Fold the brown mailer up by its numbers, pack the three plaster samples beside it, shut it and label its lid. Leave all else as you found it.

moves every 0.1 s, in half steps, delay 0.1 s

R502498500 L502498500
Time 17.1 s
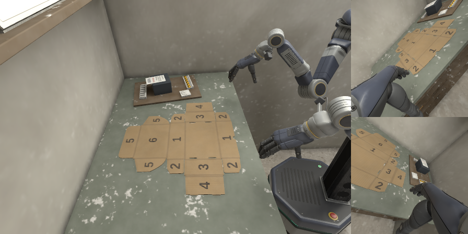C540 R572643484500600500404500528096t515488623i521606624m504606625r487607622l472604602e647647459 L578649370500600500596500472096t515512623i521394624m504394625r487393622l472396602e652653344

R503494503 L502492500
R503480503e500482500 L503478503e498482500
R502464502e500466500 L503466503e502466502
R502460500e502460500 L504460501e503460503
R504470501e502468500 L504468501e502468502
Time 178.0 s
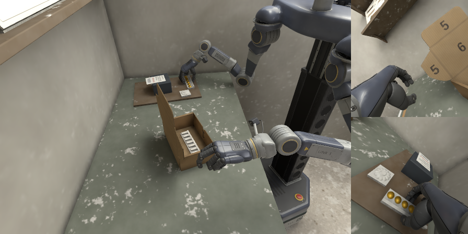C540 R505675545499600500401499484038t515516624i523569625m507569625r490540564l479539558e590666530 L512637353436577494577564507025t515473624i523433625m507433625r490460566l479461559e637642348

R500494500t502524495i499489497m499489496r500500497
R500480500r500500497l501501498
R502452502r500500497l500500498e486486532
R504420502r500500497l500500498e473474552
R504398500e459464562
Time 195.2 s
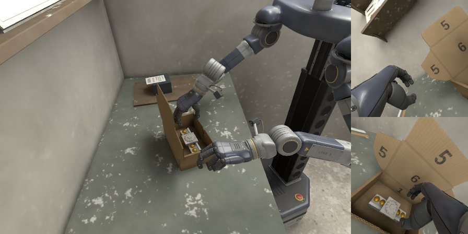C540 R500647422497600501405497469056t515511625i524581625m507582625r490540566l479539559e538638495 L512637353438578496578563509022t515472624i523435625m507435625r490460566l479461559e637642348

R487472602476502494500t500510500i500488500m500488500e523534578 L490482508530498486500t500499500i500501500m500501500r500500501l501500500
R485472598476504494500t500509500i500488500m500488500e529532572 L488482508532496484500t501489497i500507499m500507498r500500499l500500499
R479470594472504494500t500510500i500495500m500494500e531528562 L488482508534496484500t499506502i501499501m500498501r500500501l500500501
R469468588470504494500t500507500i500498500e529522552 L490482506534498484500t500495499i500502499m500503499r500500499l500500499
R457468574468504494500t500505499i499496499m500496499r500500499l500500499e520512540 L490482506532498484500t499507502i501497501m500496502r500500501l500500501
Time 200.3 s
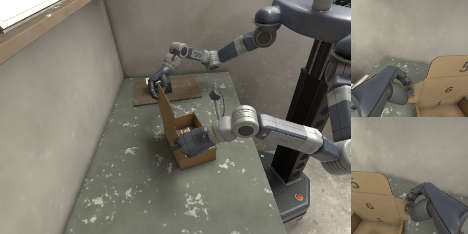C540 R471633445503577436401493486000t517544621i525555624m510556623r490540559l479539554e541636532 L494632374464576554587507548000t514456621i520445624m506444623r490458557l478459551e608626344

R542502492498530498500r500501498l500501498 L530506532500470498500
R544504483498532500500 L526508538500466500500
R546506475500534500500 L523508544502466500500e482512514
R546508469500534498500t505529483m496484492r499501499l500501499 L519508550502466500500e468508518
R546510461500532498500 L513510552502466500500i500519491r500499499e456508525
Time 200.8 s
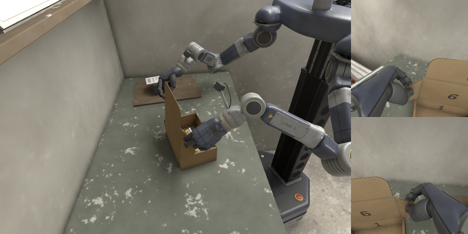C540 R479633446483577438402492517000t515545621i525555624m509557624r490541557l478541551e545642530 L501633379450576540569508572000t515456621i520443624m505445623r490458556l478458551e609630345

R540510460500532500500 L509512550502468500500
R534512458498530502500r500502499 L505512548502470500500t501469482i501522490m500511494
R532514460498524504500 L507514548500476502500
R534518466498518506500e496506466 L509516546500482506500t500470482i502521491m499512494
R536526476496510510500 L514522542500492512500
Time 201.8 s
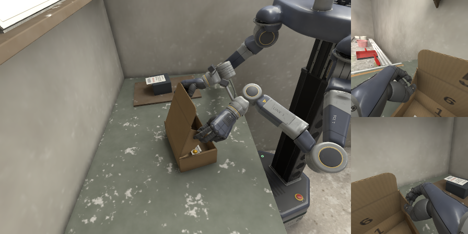C540 R493639442445563445420479556000t521545621i526561625m509557624r490543555l478542550e553653521 L511641389424565509529521593000t529451619i525434627m504450621r490457556l478458551e605640354

R528574506498480518500 L528560524492524520500e586526489
R522578504500480514500t494525485 L522570518492524516500t488477486i489528489e582514487
R516578502500484514500 L516574516492520514500e568510493
R514572498498486512500 L512568514492516512500e548510499
R512554496e524500522 L506548514t490483489m500501500
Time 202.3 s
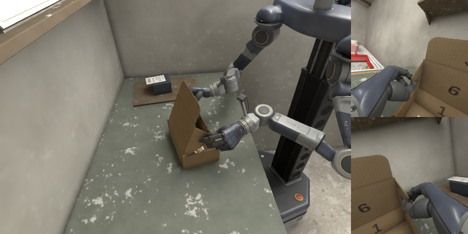C540 R499650446438548438422462549000t532551619i527565626m510558624r490543555l478542550e573660536 L517651390413548513533537587000t531445617i530428628m505456617r490457556l478458551e625646353

R510536492 L502530512500508498500
Rt490519487i492471489m498496497 Lt496489494i493524491m500500502
Rm500501501 Lt496490495r500500501
R504520494502496496500 L500498500t492516509i498508499m501492508r500503510l501503509
Rt490515490i497469489 Li499509499r500503510
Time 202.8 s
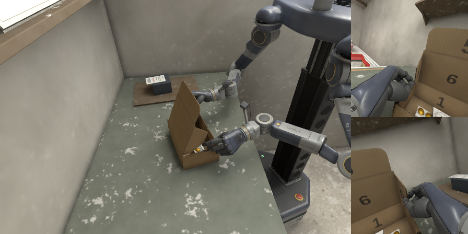C540 R500655446438545435421460547000t531556616i524570627m505542616r490543555l478542550e577660538 L518657392413546516536539585000t522442615i525438626m505457618r490457556l478458551e628647353

L500496502t495512507i499509499l500501506
Rt491516490i499468489m500498499 Li499507499
R502518500 Lt498502500i499505498m501500500r500499499l500499498
Lt498501500r500500497l501500497
Li498505498r500500497l501500497
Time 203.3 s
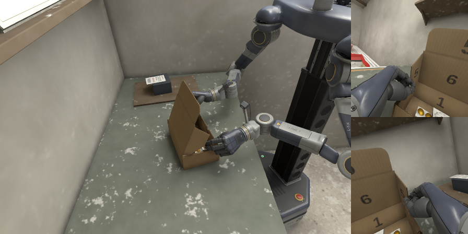C540 R500655445439545435421459546000t530557616i518569627m504538615r490543555l478542550e577660538 L518657391413546516537539584000t517453623i525445626m506452624r490460565l478461559e628647353

R500500502500500500500t491516490i502467489m501505504 Lr500500497
Lr500499498l500499499
Rt493517489m501504503 Lt499502500i499504499m499499501l500499499
Rt494519487m500501500
Lr500500499
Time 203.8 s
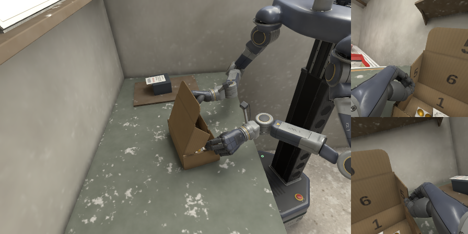C540 R500654445438544435422458546000t528557617i516567627m505540617r490543555l478542550e577660538 L518657391413546516537539584000t517453623i524444626m506452624r490459561l479460555e628647352

Rt496512493i503477493 Lt499502501i499503499m500497501
Rt499502499i500497499m500501501 Lt499509501i500498499m500491501r500500501l500501501
Rt499499500i499501500m500502501 Lt498517502i501490500m500484502r500500503l500501503
Rt498498500i497502499m500504501 Lt498520501i500486500m500484501r500500504l500501504
Rt499496501i499502500m500504501 Li500490500m500488501r500500502
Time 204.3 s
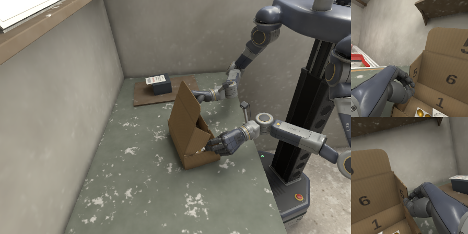C540 R500654445438545435422459546000t529556617i517570627m505540617r490543555l478542550e577660538 L518657392413546516537539584003t516462624i524442626m505444625r490459562l479460556e628647352

Rt498490502i500504499m501509502r500499501l500499501 Lt500506500m500494500r500500502
Rt493480505i502504499m501516505r500499502l501497503 Lt500501501m501498500
Rt491479506i504499499m501518506r500498506l500499504
Rt491484504i505495499m501515505r500499504l501499503
Rt494490502i503494499m501509503r500499507l501500505
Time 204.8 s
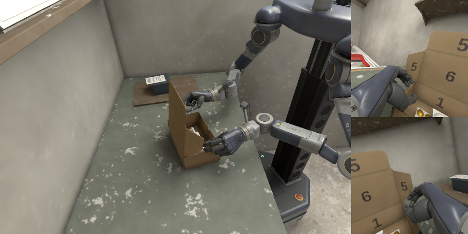C540 R500655445439545435421459546013t522537622i519574626m506557622r490542558l478539553e577660539 L518657391413546516537539584027t515474625i524432626m506433626r490459566l479461559e628647352

Rt496495501i503496500m500505502r500499505
Rt498497501r500499503l500500503
R510496506i501499500r500500502l500500502 L512496502
R532488518r500500501 L538488502
R542478534502498496500t500503500i500498500m500499500 L552474493500504496500t500498500i499503500m500502500
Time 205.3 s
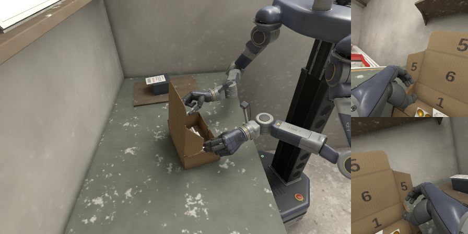C540 R501655446439545435421459546026t516527624i524568626m506567625r490540565l479539559e577659539 L518656391413546516537539585026t515474625i524432626m506433626r490459566l479461559e629647352

R529466544506490484500t500508498i500496499m500497499r500500499l500500499 L544460471502512484500e541436448
R509460548512484476500t499501500i500498500m500499500r500500501l500500501 L527450454504520474500i500502500e535396428
R495458544514482472500r500500501l500500501 L515446448504524470500e529364426
R484456538514482470500 L505446450504524470500e521338434
R480454530514480470500 L497448454504524470500e513332454
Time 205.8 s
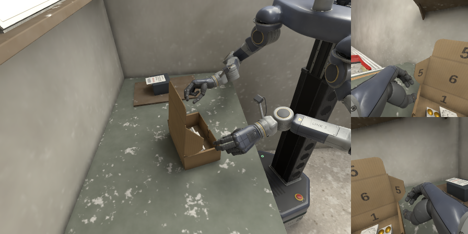C540 R506646457453558434412469535021t515530624i524565625m506565625r490540566l478539560e573648554 L528646383424559528553530579022t515472625i524435626m506435626r490459566l479461559e639626339

R480458522512482474500 L492452464504520474500e508364476
R490474510506490486500e470446518 L496468482504512486500e508454496
Rr500500499 Le512530504
R504500500 Le508566510
Le506568512
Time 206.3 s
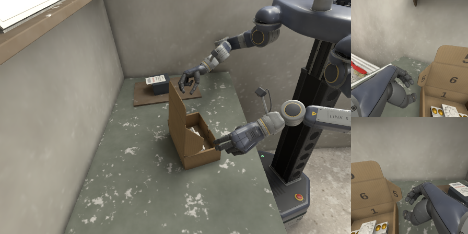C540 R502639461472570434404483522022t515528625i524565626m506565625r490540566l478539560e562630562 L527637376441570540568517571022t515472625i524435626m506435626r490459566l479461559e642604333

Le504568516
R498498502500500498500t500502500i500498500m500498500 L500498498t500498500i500501500m500501500e500558516
R482482506506494488500t501505498i500497499m500498499l501500499 L488482488500508488500i500502500m500502500e484480492
R466462508510486480500t500502500i500499500m500498500l501500500 L476462476502518478500e466394476
R472462504508488484500 L478462482502514482500e474400480
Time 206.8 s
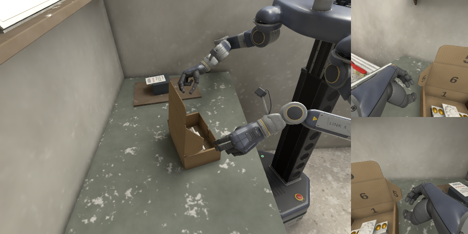C540 R501637462476572435403486521018t515530624i524563625m506564625r490540566l479539560e559625563 L527636375444572541570515570020t516470625i524436626m506436626r490459566l479461559e642615335

L492480494e488458494
R504496500500498498500t500499500
hold
hold
hold
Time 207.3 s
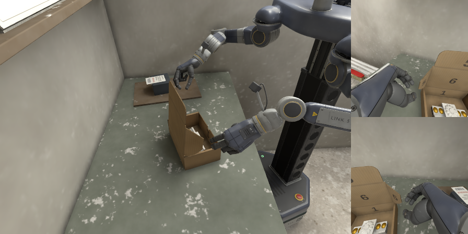C540 R498633462485576437401493515018t515530624i524564626m506563625r490540566l479539560e555615564 L524631373453576545575509565018t516470625i524437626m506436626r490459566l479461559e639602332

hold
hold
L502502500
hold
hold
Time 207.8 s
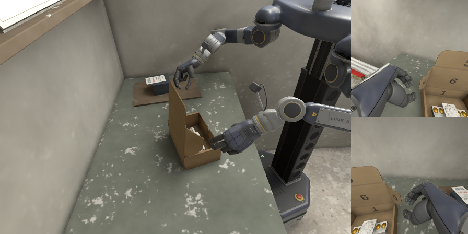C540 R498633462485576437401493515018t515530624i524564626m506563625r490540566l479539560e555615564 L524632373453576545575509565018t516470625i524437626m506436626r490459566l479461559e639602332

hold
R478492486500498500500t500499500i500501500m500501500 L478496512502496500500t499501500i500499500m500499500
R454488473502494500500t500501500i500499500m501500500 L454496521502492498500t499499500i500501500m500501500
R452492465502494500500t500501500 L448500523500494498500i500501500
R462498464500496500500m500499500 L456504519500496498500e442500505
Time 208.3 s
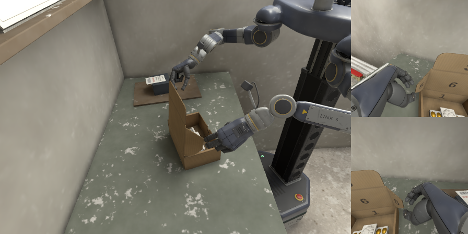C540 R491631458487576437401493512018t515530624i524563626m507563625r490540566l479539560e551614561 L517631375452576544573507568018t515470625i524437626m506437626r490459566l479461559e632603332

R476502466 L466504516500498500500e456500505
R486504466 L470504516e458500506
R488506464 L470506516
R488508466e474498468 L470506514
R492504480 L482504508
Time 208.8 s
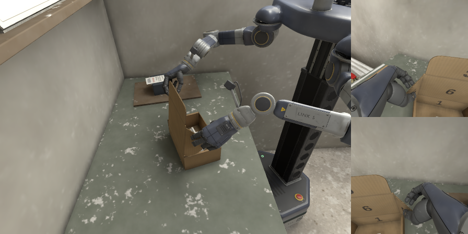C540 R485633448488576437401493511017t515531624i524563626m506563625r490540566l479539560e542614552 L507633380452576543573507568016t515469625i524438626m506437626r490459566l479461559e619603334

R498500494
hold
Rt500503500i500495500m500496500 Lt500495500i500505500m500505500
Rt500504500m500495500 Lt500494500i500506500m500506500
Rt500504500i500494500m500495500 L500500500t500494500i500506500m500506500
